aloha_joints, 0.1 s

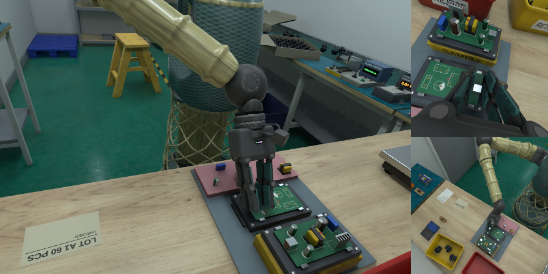R joints 124 31 52 111 76 48 73, 809 -50 62, 55 12 -83, 22 -98 0, 22. Torso joints 515. Camera 1141 -246 441, -81 17 -56, 14 98 11
[2.158, 0.535, 0.912, 1.930, 1.323, 0.837, 1.282, 0.20, 0.515]

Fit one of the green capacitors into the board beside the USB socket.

[2.162, 0.535, 0.913, 1.929, 1.329, 0.838, 1.278, 0.20, 0.515]
